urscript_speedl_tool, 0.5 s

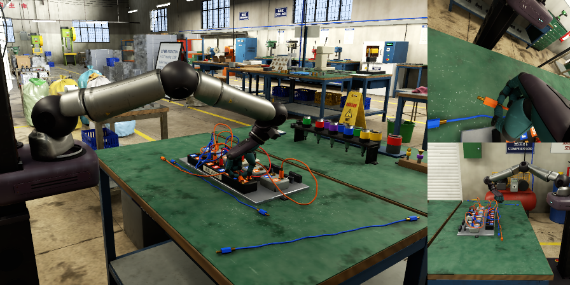R 82 424 1061, 1 100 -1, -100 1 -8, 0, tips 17 37 106, 19 53 107, 6 45 64, -10 43 57, -22 41 52. Base. Camera 510, 0 27 96, 100 0 0

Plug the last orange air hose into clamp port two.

speedl(in_tool([-0.033, -0.014, -0.078, 0.09, -0.45, 0.53]), a=5)
rq_move(254)
set_thumb([0.001, 0.006, -0.006])
set_index([0.002, -0.005, -0.006])
set_middle([0.000, 0.000, -0.004])
set_ring([0.000, 0.001, -0.003])
set_little([-0.001, 0.002, -0.003])
set_base([0.000, 0.000, 0.000])
